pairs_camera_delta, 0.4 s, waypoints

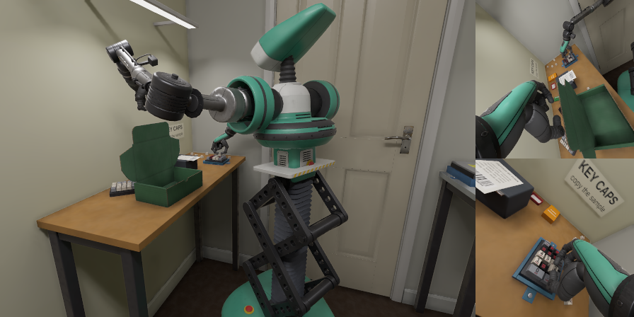R -106 -21 1433, 0 97 26, -96 -8 27, 4, tips 18 33 107, 18 58 108, 7 45 63, -10 43 56, -22 42 51. L -338 -176 914, -1 96 27, -20 26 -95, 16, tips 17 -25 107, 17 -69 108, 7 -43 74, -10 -40 66, -21 -39 60. Base. Camera 392, 0 -97 -26

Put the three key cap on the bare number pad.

R: position x=+0 y=+9 z=+2 grip=-4 thumb thumb_x=+0 thumb_y=+5 thumb_z=-3 index index_x=+1 index_y=-6 index_z=-3 middle middle_x=+0 middle_y=+0 middle_z=+0 ring ring_x=+0 ring_y=+0 ring_z=+0 little little_x=+0 little_y=+0 little_z=+0 | L: position x=+0 y=+0 z=+0 grip=-1 thumb thumb_x=+0 thumb_y=+0 thumb_z=+0 index index_x=-1 index_y=+0 index_z=+0 middle middle_x=+0 middle_y=+0 middle_z=+0 ring ring_x=+0 ring_y=+1 ring_z=-1 little little_x=+0 little_y=+0 little_z=-1
